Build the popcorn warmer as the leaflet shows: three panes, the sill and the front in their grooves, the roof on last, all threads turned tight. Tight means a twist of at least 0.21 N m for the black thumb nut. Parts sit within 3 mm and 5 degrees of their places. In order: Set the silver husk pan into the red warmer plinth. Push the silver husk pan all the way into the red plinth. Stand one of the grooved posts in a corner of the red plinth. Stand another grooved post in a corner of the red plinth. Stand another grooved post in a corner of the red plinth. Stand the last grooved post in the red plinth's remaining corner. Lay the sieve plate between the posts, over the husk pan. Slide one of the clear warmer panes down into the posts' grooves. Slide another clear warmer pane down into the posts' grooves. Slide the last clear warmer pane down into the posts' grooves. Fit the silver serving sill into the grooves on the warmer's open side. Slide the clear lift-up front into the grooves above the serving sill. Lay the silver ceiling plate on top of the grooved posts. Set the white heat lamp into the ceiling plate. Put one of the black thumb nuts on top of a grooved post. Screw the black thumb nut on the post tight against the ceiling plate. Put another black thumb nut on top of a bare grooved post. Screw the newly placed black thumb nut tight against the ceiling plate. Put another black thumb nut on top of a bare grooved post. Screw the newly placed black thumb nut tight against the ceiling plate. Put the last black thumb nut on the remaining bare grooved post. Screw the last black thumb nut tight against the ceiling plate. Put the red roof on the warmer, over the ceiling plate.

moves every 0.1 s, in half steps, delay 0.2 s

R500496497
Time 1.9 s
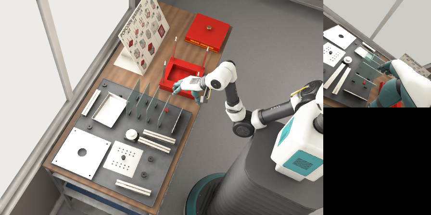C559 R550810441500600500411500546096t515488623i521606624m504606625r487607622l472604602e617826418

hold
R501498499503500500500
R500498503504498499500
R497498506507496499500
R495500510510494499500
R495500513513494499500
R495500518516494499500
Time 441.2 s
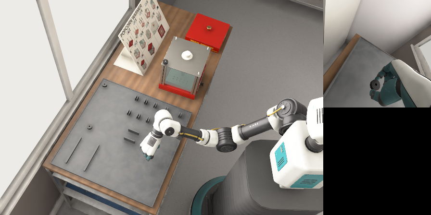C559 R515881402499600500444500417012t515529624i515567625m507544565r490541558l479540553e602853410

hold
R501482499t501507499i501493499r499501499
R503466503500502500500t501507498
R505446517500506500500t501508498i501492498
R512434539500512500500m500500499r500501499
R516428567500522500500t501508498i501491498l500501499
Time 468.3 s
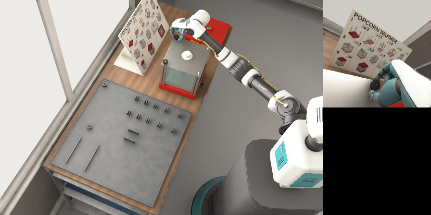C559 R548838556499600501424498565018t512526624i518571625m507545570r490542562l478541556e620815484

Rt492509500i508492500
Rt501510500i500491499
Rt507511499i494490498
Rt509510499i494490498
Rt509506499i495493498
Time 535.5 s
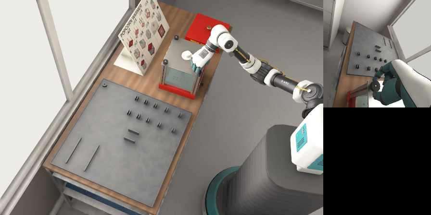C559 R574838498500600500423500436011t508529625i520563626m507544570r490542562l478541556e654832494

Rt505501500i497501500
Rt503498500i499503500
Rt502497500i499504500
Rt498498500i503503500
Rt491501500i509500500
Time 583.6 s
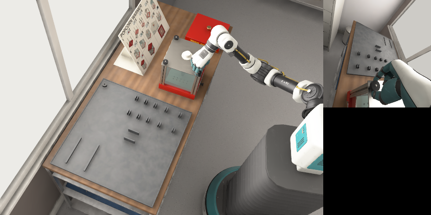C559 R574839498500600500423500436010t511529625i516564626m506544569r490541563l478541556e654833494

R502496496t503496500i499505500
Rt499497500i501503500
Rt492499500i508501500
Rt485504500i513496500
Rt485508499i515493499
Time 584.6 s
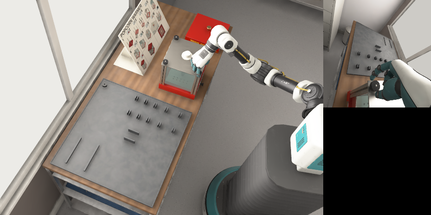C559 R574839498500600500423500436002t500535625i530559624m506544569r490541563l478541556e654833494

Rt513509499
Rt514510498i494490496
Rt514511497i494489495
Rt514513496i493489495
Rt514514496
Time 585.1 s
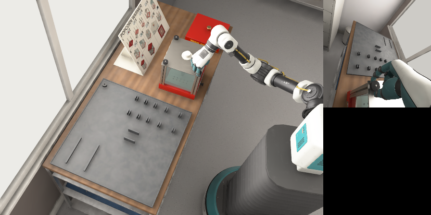C559 R574839498500600500423500436005t504532625i526560626m506544569r490541563l478541556e654833494

Rt514516495i495487495
Ri497486495
hold
Rt504500499i498502500
Rt503497499i499505500
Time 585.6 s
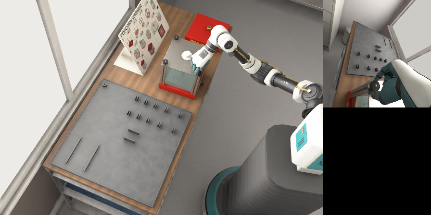C559 R574839498500600500423500436011t513528625i516564625m506544569r490541563l478541556e654833494

Rt501497499i499505500
Rt495498500i505503500
Rt487502500i511499500
Rt484507500i515494500
Rt488509500i512492500
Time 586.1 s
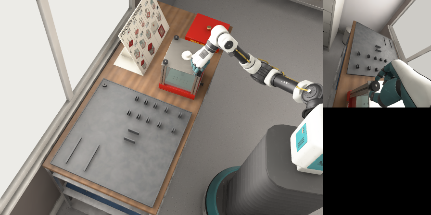C559 R574839498500600500423500436017t512525625i518569626m506544569r490541563l478541556e654833494

Rt497510500i504490499
Rt507513499i496487497
Rt512515498i492485495
Rt514510499i493489496
hold
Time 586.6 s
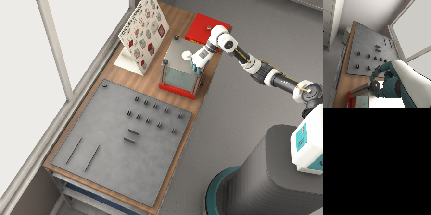C559 R574839498500600500423500436002t500535625i530559625m506544569r490541563l478541556e654833494

Rt513510499i494490496
Rt514511498i494489496
Rt514512496i493489495
Rt515514496i494488495
Rt514515495i494487495
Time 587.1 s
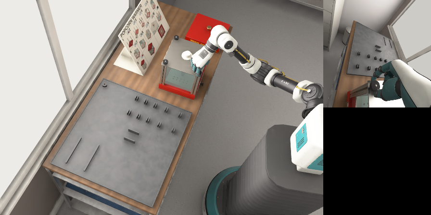C559 R574839498500600500423500436006t504531625i525561626m506544569r490541563l478541556e654833494

Rt513517495i496486495
Rt512518495
Rt506501500i498501500
Rt504498500i498504500
Rt504496500i499505500
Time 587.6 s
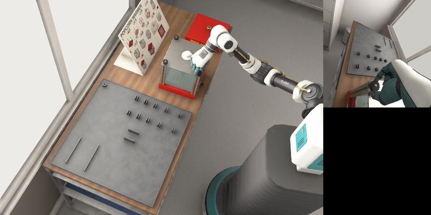C559 R574839498500600500423500436011t512528625i516565626m506544569r490541563l478541556e654833494

Rt499498499i502503499
Rt491501499i509500499
Rt484505500i514495500
Rt485508500i514492501
Rt493509500i508491500
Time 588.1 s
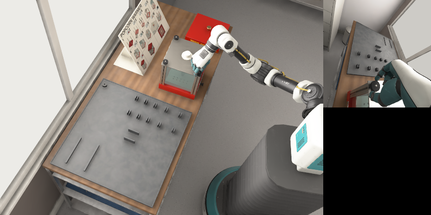C559 R574839498500600500423500436016t509526625i520569625m506544569r490541563l478541556e654833494

Rt504512499i499489498
Rt511515499i493486496
Rt512515498i492486495
Rt513510499i493489496
Rt514510499
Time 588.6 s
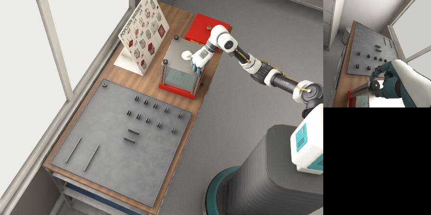C559 R574839498500600500423500436002t500535625i529559625m506544569r490541563l478541556e654833494

Rt514510498i493489495
Rt514512497i493489495
Rt514514496i493488495
Rt514515495i494487495
Ri495486495
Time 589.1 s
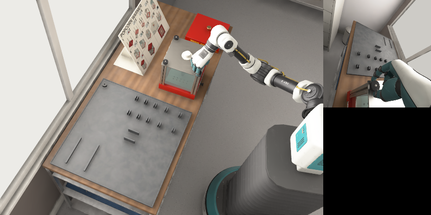C559 R574839498500600500423500436008t506531625i524562626m506544569r490541563l478541556e654833494

Rt512517495i497486495
Rt511518495
Rt506499500i498503500
Rt505496500i498506500
Rt503496500i500505500
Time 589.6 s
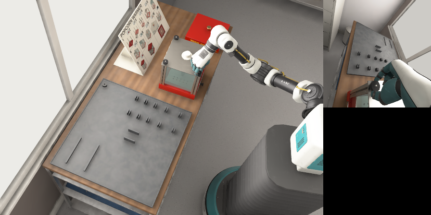C559 R574839498500600500423500436011t511529625i516564626m506544569r490541563l478541556e654833494

Rt495499500i506502500
Rt487503500i512497500
Rt484507500i515493500
Rt489509499i510492499
Rt499511499i502490498
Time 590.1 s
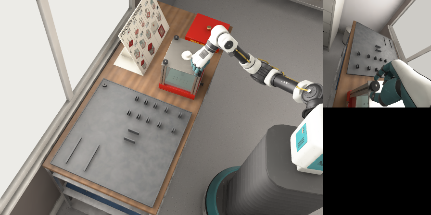C559 R574839498500600500423500436015t506526625i524568626m506544569r490541563l478541556e654833494

Rt508514499i494487497
Rt512515499i492485496
Rt514510500i494489497
Rt514509499
Rt514510498i494489495
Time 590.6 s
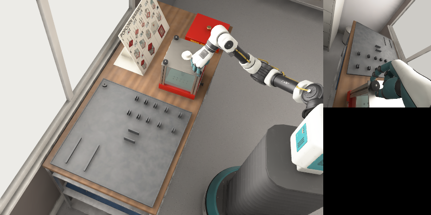C559 R574839498500600500423500436002t500535625i528559625m506544569r490541563l478541556e654833494

Rt514511497i493489495
Rt514512496i493489494
Rt514514496i494488495
Rt514515495i495487495
Rt513516495i495486495
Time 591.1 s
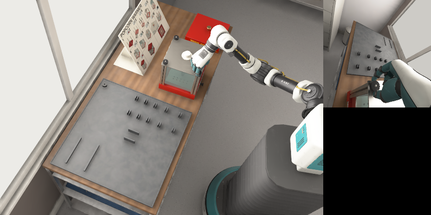C559 R574839498500600500423500436008t506531625i523562625m506544569r490541563l478541556e654833494

Ri497486496
Rt507499500i497502500
Rt507497500i498505500
Rt506496500i499506500
Rt498498500i503503500
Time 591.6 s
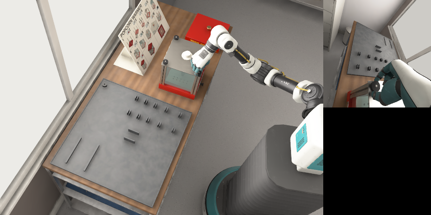C559 R574839498500600500423500436012t511527625i516565626m506544569r490541563l478541556e654833494

Rt489501500i510499500
Rt484506500i514494500
Rt486508500i513492500
Rt495510499i506491499
Rt505513500i498489498
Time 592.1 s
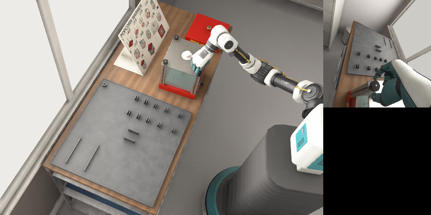C559 R574839498500600500423500436013t502527625i527566626m506544569r490541563l478541556e654833494

Rt512515499i493486496
Rt514510500i493489497
hold
Rt514510499i493490496
Rt514511498i493489495
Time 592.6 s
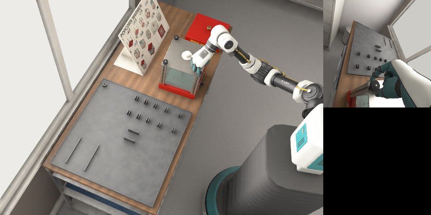C559 R574839498500600500423500436002t501535625i528559626m506544569r490541563l478541556e654833494

Rt515512497i493489495
Rt516513496i494488495
Rt516514496i494488495
Rt516515495i495487495
hold
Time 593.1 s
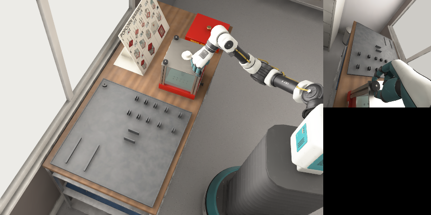C559 R574839498500600500423500436007t504531625i522562626m506544569r490541563l478541556e654833494

Rt510498500i497502500
Rt509496501i498505500
Rt509494501i498506500
Rt504497500i501504500
Rt493499500i507501500
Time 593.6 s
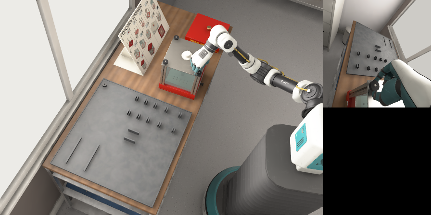C559 R574839498500600500423500436014t512527625i515567626m506544569r490541563l478541556e654833494

Rt485504500i513496500
Rt484508500i515493500
Rt491509499i509492499
Rt501511499i500490498
Rt510514499i494486496
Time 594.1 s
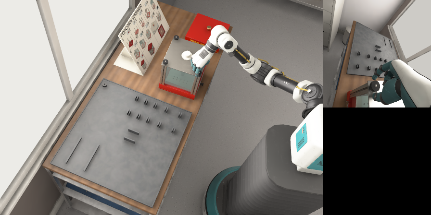C559 R574839498500600500423500436010t499529625i530564626m506544569r490541563l478541556e654833494

Rt512515499i492485496
Rt513509500i494490497
Rt513509499
Rt514510498i494490496
Rt515510497i494490495
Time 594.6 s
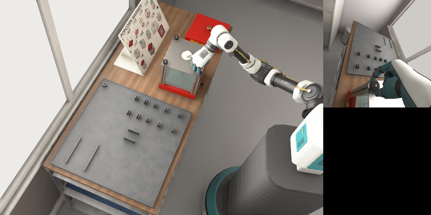C559 R574839498500600500423500436002t501535625i527559625m506544569r490541563l478541556e654833494

Rt515511497i493490495
Rt517512496i494489495
Ri494488495
Rt518514497i496488496
Ri497487496
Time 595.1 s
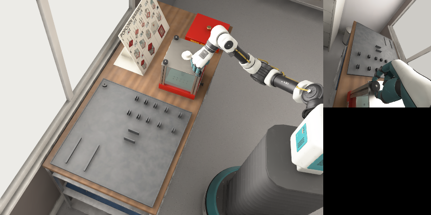C559 R574839498500600500423500436005t502532624i521561625m506544569r490541563l478541556e654833494

Rt513511498i498491497
Rt513502500i498499499
Rt513494501i497506500
Rt511494501i498505500
hold
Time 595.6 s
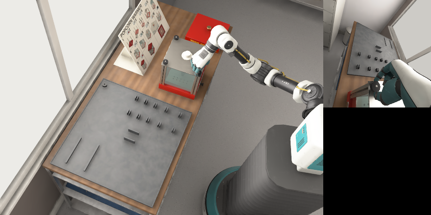C559 R574839498500600500423500436010t507530624i516565625m506544569r490541563l478541556e654833494

Rt501499500i500502500
Rt499500500
Rt500499500
Rm500500502r500500501
Rt500500499m500499504r500500502l501498503
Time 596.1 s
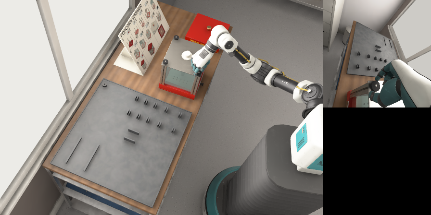C559 R574839498500600500423500436017t515525625i515569625m506544569r490541563l478541556e654833494

hold
Ri500499500m500500502r500500502
R500498497m500501502r500500502l500500501
Rt500504500i500495500l500500501
Ri500495500
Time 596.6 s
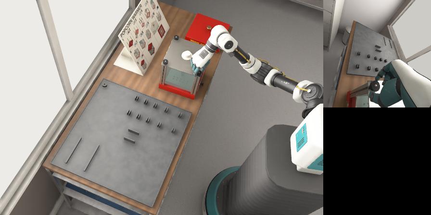C559 R574839498500600500423500436017t515525624i515569625m507543573r490541565l479539559e654833494

Ri500495500
Rt499498500i500495500
Rt500504499i501495499
Rt501516496i503484495m500500497r500500498l500500498
Rt502525492i504478491r500500497l501500497
Ri503479492m500500497
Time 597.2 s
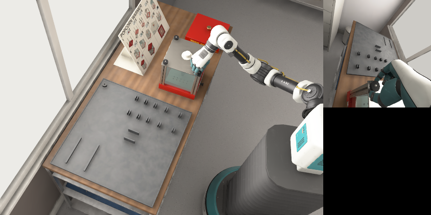C559 R574839498500600500423500436013t515526624i516564626m507544574r490541566l479539559e654833494

R503496497500506500500t502526491i504477490m500500497r500500497l501501497
R503496497500520500500t502528490i505474489m500500497r500500497
R503496497500534500500t503530489i505472488m500500497l500500498
R503496497500540500500t504531488i505471487m500500497r500500497l500500498
R501496499500540500500m500500497l500500498
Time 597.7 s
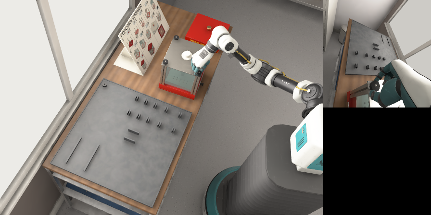C559 R574839498500600500415500447011t514528624i515563625m507544569r490541561l479540555e657834495

R500496500500538500500m500500497r500500497l500501498
R500496500501536501500
R501496501501532501500t510531488m500500497r499501498l500501498
R501496501500528500500
R503496500501526499500t513531488i505473488m500501498l500501499
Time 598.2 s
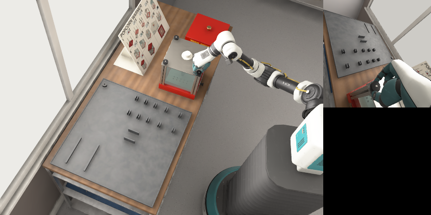C559 R574839498499600500403499477010t509529624i515562625m507544565r490541558l479541552e660837494

R503496500501522499500r500501499
R503496500500516500500
R503496500500512500500t516531487r500501499
R503496500501510499500
R503496500501510499500
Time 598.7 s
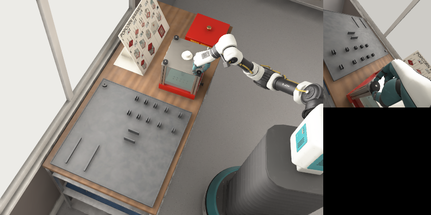C559 R574839498499600500400499494010t508529623i517562625m507545563r490542556l478541551e660840492

R501496499501508499500t517530488i503472487r500501499
R503496500501508501500
R501496499500500500500t519531487
hold
hold
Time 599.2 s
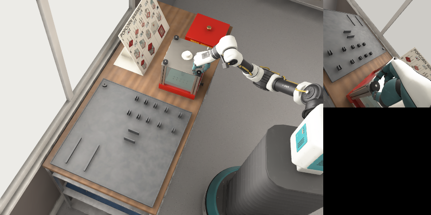C559 R574839498499600500400499498010t510529623i517562625m507545563r490543556l478542551e660841491

hold
Rt518531487i503473488
Rt513523492i502480492
Rt504507499i500494499
Rt499499500i500501500
Rt500497500i500503500
Rt501494500i500505500m500500501r500500501
R503498497500500500500t504492500i499509500m500499505r500499502l500499504
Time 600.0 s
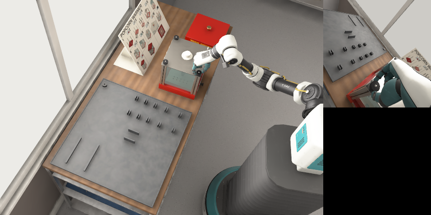C559 R574839498500600500400500497013t509527624i518565625m507545563r490543556l478542551e659840491

Rt504494500i498509500m500498507r500498506l500499503
Rt504498500i498509500m500498508r500499504l501498506
R500496497i497506500m499500506r500497504l501499504
Rr500498504l500500503
Rt500501501i498501500m500501502l500500502
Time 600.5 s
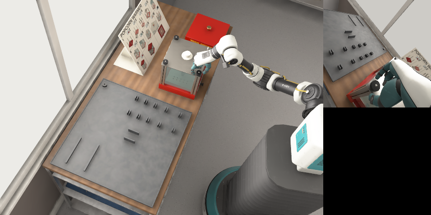C559 R574839498500600500400500497024t514520624i516575625m507543572r490541561l479539557e659840491

Ri500498500
R501490499t500501500i500497500m500500501r500501501
R503478503500502500500i501497500r500501501l500500501
R505468511500506500500t501495500i501502500r500501501
R513462532499516499500t500495500r500501501
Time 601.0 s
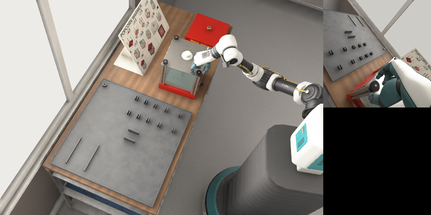C559 R574837498500600500400500498023t515521624i514575625m506544574r490540565l478539559e659840491

R521462554497528500500r500500501
R530468582496540498500
R538478599494548497500
R539482609494552497500
R539484609494554497500
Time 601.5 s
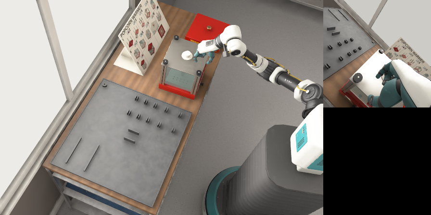C559 R580830515501600496403502526029t515517624i515577625m506544574r490540566l478539559e666829501

R539486612496554496500
R539486612497554497500
R539484612497556497500
R539486609496554498500
R535488599496548498500
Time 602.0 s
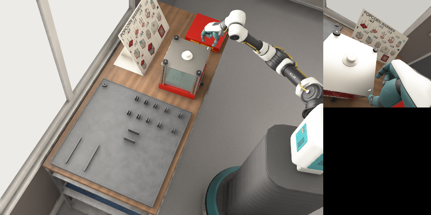C559 R590827545500600491427507568029t515516624i515577625m506544574r490540566l478539559e671820507

R532488583497540497500
R524490557499530496500
R515494533500518497500
R505496511501508499500
hold
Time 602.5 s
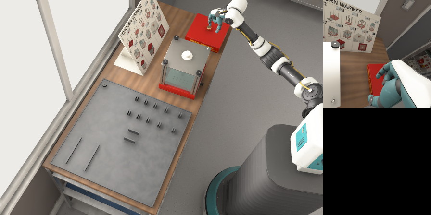C559 R597825565498599487453511588029t515516624i515577625m506544574r490540566l478539559e663817506

hold
hold
B502499503
B506498512
B512496524
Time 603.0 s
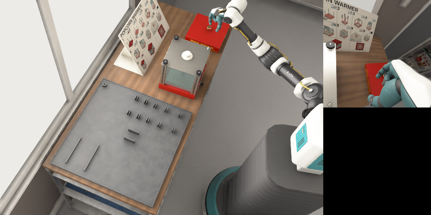C559 R596825565499599488454510588029t515516624i515577625m506544574r490540566l478539559e661817506

B518494536
B524492546
B528491556
B532490564
B536489570
